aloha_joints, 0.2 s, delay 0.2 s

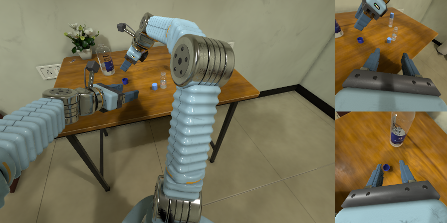R joints 63 4 25 85 15 50 109, 492 -558 797, 65 2 -76, 26 -95 19, 46. L joints -65 44 -14 84 76 34 86, 356 -399 806, -3 -91 -41, -100 3 -1, 60. Torso joints 255. Camera 12 -73 1161, 35 -61 -71, -87 -49 0
[-1.137, 0.777, -0.251, 1.470, 1.329, 0.602, 1.505, 0.64, 1.108, 0.071, 0.437, 1.491, 0.257, 0.869, 1.904, 0.49, 0.255]

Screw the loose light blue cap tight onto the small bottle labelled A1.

[-1.225, 0.849, -0.160, 1.497, 1.882, 0.284, 1.091, 0.64, 1.081, 0.116, 0.417, 1.347, -0.022, 1.247, 1.710, 0.49, 0.255]
